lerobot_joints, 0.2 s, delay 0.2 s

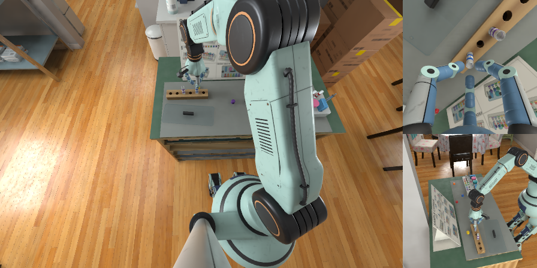R joints -21 38 79 -4 56 12, 533 211 936, 0 -1 -100, 98 19 0, 23, tips 0 -19 146, 17 10 147, -17 10 147. Torso joints 270. Base. Camera 29 207 1493, 36 -2 -93, -4 -100 0
{"j1.pos": -21.4, "j2.pos": 37.6, "j3.pos": 79.0, "j4.pos": -3.9, "j5.pos": 56.0, "j6.pos": 12.5, "grip.pos": 16, "thumb_x.pos": 0.0, "thumb_y.pos": -19.4, "thumb_z.pos": 146.1, "index_x.pos": 16.7, "index_y.pos": 9.5, "index_z.pos": 146.6, "middle_x.pos": -16.6, "middle_y.pos": 9.6, "middle_z.pos": 146.7, "t1.pos": 269.7, "forward.pos": 0.0, "left.pos": 0.0, "turn_left.pos": 0.0}

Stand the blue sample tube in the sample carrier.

{"j1.pos": -21.2, "j2.pos": 39.6, "j3.pos": 79.8, "j4.pos": -4.0, "j5.pos": 53.4, "j6.pos": 12.5, "grip.pos": 16, "thumb_x.pos": 0.0, "thumb_y.pos": -19.0, "thumb_z.pos": 146.1, "index_x.pos": 16.5, "index_y.pos": 9.2, "index_z.pos": 146.5, "middle_x.pos": -16.7, "middle_y.pos": 9.7, "middle_z.pos": 146.7, "t1.pos": 269.7, "forward.pos": 0.1, "left.pos": 0.0, "turn_left.pos": 0.0}
